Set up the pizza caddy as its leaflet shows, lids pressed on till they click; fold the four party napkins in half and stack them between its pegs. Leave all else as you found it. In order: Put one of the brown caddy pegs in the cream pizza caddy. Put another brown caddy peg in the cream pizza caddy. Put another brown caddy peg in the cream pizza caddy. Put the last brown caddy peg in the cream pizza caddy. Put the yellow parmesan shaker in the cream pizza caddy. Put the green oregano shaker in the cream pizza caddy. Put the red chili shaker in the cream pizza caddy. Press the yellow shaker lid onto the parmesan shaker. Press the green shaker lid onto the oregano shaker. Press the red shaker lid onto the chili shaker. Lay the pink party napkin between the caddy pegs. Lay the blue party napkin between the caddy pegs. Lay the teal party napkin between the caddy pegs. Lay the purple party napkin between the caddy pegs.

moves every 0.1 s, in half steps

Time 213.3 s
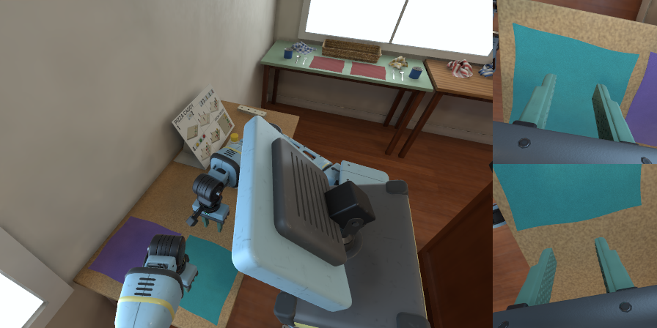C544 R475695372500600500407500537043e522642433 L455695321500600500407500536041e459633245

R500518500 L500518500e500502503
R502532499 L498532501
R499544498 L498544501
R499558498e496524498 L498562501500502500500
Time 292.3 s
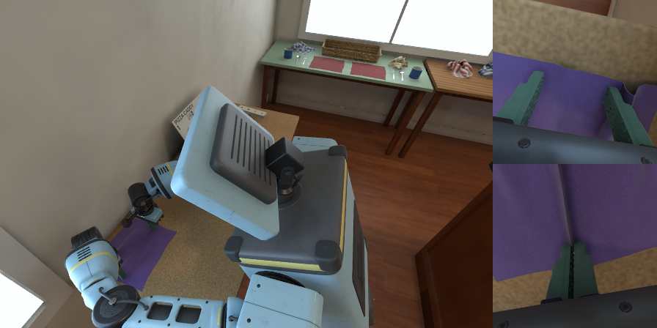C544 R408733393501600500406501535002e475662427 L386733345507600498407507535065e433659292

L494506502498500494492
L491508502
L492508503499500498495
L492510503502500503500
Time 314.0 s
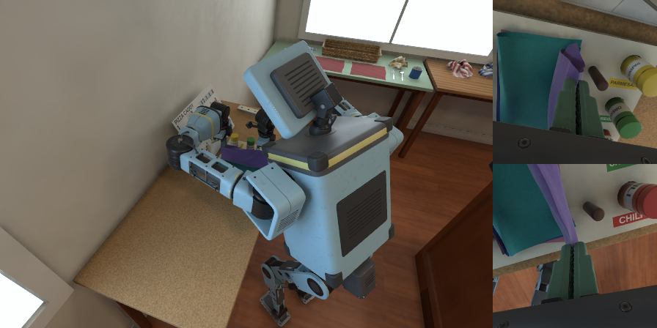C544 R526699479506598516531483593002e584636516 L476701493506598518531481593002e446643411

R492526479510500497500 L491524477509500496500
R491524474510500497500 L493520478509500496500
R493524473512500496500 L492518479509500496500
R493522473512500496500 L492520479508500497500
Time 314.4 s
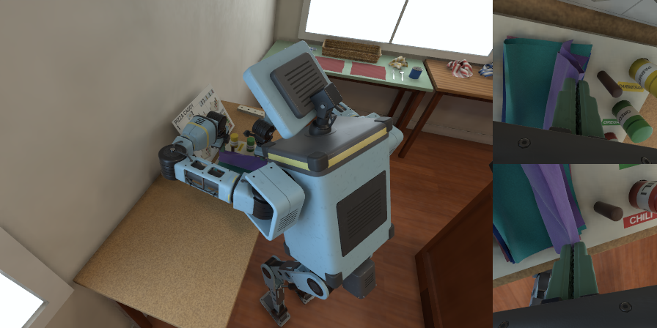C544 R524705473508597524531474592002e575637512 L474706488509596525530474592002e442647403

R490520473509500496500e461498474 L492520476509500498500
R491520474509500496500 L492520476510500497500
R492520476510500497500 L492520479509500496500
R491520477509500498500 L493520480508500497500
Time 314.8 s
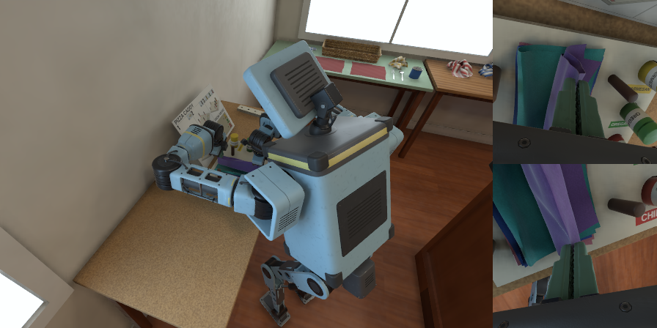C544 R523709468511595531530468590002e567638506 L473710483510595531530468590002e438650395

R492516479506500498500 L494518482508500497500
R493516478506500498500 L494518482508500497500
R493518478508500497500 L494516485508500497500
R492516479508500497500 L497516485506500498500
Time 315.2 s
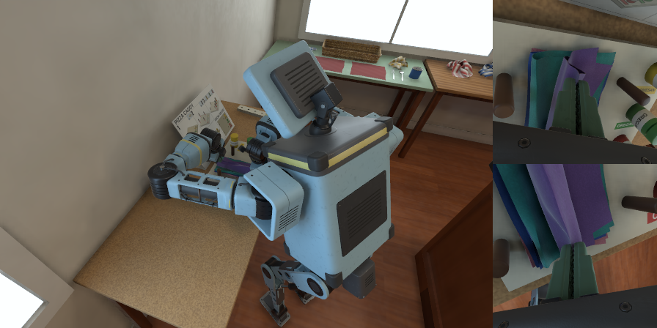C544 R521713462512592536529461587002e560640500 L471714479513592537529461587002e436653388

R493514480506500498500 L495514486506500498500
R494514482506500498500 L496512488506500498500e496502481
R495512486504500499500 L496510488504500499500
R496508491504500499500 L497506492
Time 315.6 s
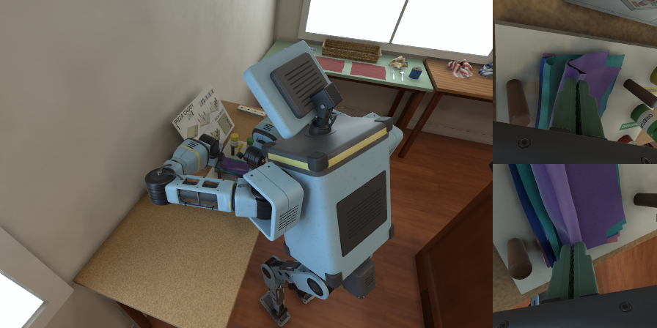C544 R520716459514590540529457586002e556642495 L470717476513590541529457586002e435654383

L498504497502500499500
L500502500
R500500500
hold
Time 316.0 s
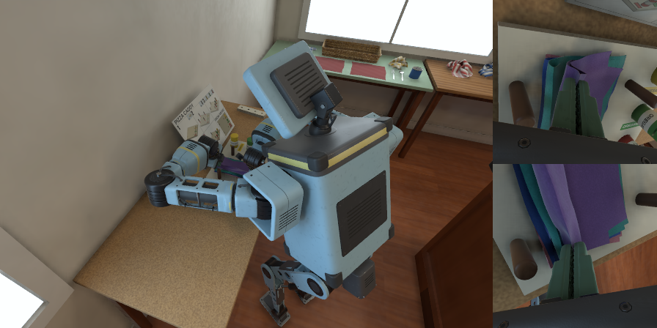C544 R519717458514590541529456585002e555643494 L470717476514590541528456585002e435654382

R500500500500500500520 L500500500500500500520
R502498499 L498498501
R506496498 L494496502
R506496498
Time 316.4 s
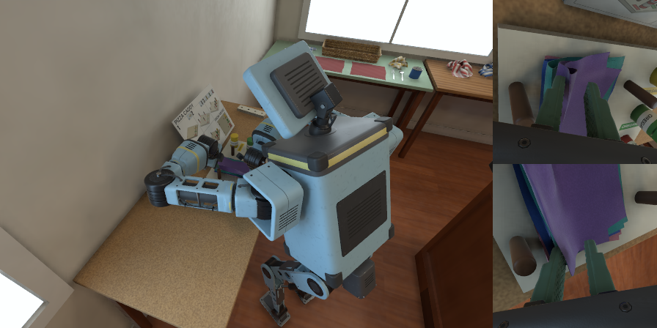C544 R520716458514590541529456585022e555642494 L469717476514590541528456585022e435654382

R504498499 L496498501
hold
hold
hold
R499492496 L499494498
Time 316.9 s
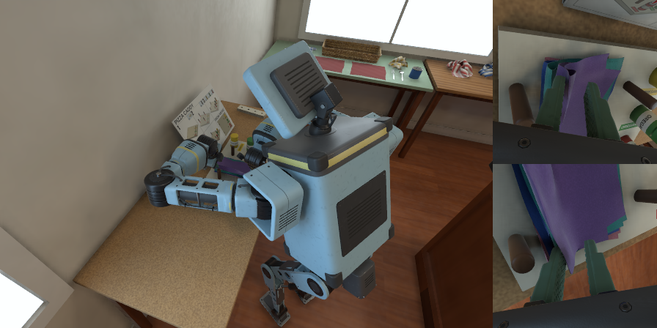C544 R520716458514590541529456585022e555642495 L469717476514590541528456585022e435654382

R501484492 L495486494
R502478489 L491478492
R502476486497500500500 L491474492498500501500
R503478490492500503500 L494476495492500503500
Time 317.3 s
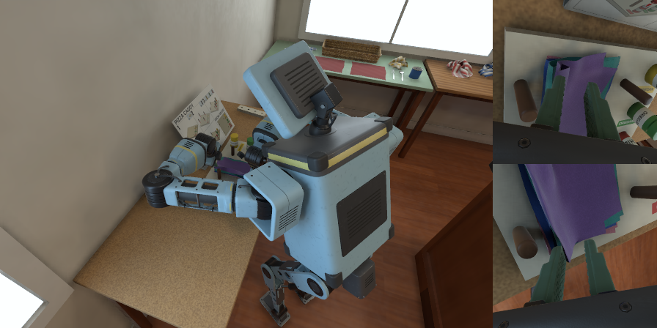C544 R521712455514590541529457586022e555640494 L468712474513590541528457586022e435652380

R505482496486500505500 L496482498486500505500
R507488502484500505500 L500488503482500506500
R506494505482500506500 L502492503482500506500
R505496504480500507500 L504494505482500506500
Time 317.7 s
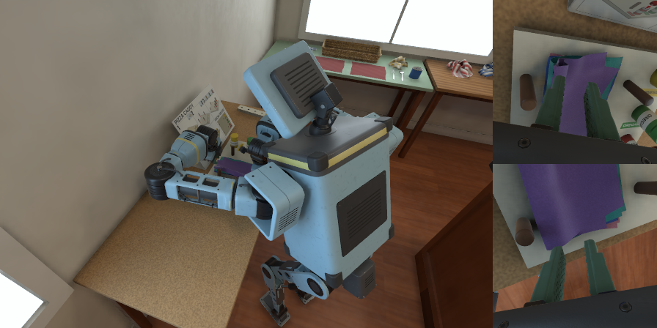C544 R522709455510595530530468590022e560640500 L467709474510595530530468590022e436649386

R505496504482500506500 L504494505480500507500
R505496506482500506500 L504494505480500507500
R505496506480500507500 L504494505482500506500
R506494505482500506500 L504494505482500506500
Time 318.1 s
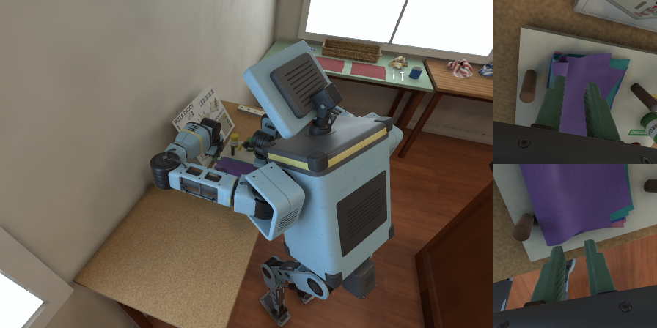C544 R523708457505599516531483593022e568642507 L468708475506599516531483594022e438646395

R506494505482500506500 L504494505482500506500
R504494505482500506500 L502494503483500507500e516480535
R504496505485500503500 L502496503485500506500
R504498502490500503500 L502496503488500504500
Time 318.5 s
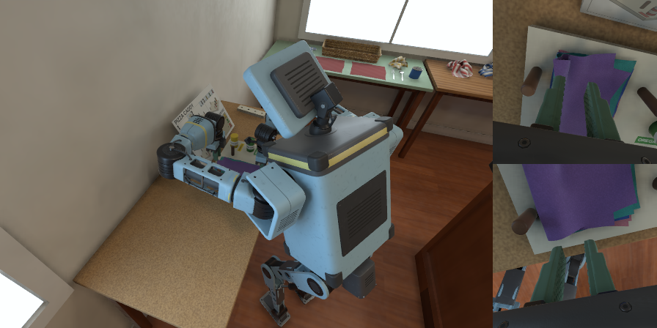C544 R524707458502600505532495595022e575644512 L469707476501600505531495595022e442643403

R503498500492500503500
L500498500498500501500
R500500500 L500498500498500501500
hold
